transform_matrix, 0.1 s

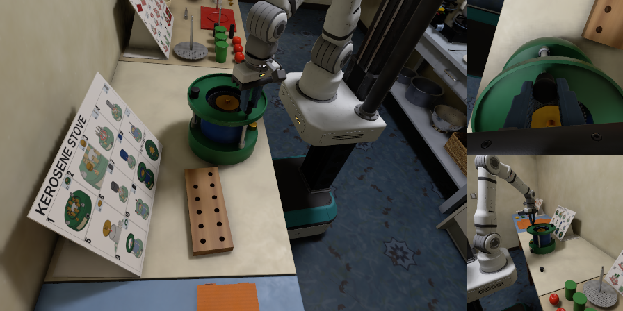R 428 242 227, 1 0 -100, 94 33 1, 24. Base. Camera 683 846 722, -25 -63 -73, -96 23 13
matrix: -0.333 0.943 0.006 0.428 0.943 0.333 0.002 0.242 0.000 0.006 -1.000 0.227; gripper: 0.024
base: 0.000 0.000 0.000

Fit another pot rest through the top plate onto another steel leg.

matrix: -0.332 0.943 0.006 0.428 0.943 0.332 0.002 0.242 0.000 0.006 -1.000 0.218; gripper: 0.000
